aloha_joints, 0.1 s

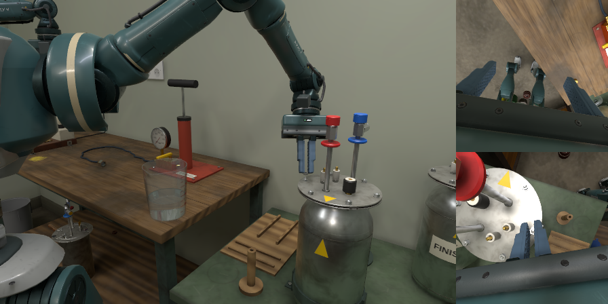R joints 11 128 -70 89 127 -71 -31, 71 -659 997, -44 9 -89, 20 98 0, 9. L joints 118 12 -97 72 -63 98 -120, 484 27 1175, 0 0 -100, 0 -100 0, 110. Torso joints 415. Base. Camera -553 -408 1231, 95 -11 -29, -11 -99 0
[2.066, 0.213, -1.693, 1.263, -1.105, 1.705, -2.090, 1.00, 0.190, 2.238, -1.224, 1.553, 2.216, -1.248, -0.546, 0.08, 0.415, 0.000, 0.000, 0.000]

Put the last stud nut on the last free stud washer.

[2.066, 0.212, -1.693, 1.262, -1.105, 1.705, -2.090, 1.00, 0.190, 2.234, -1.225, 1.553, 2.214, -1.244, -0.545, 0.00, 0.415, 0.000, 0.000, 0.000]
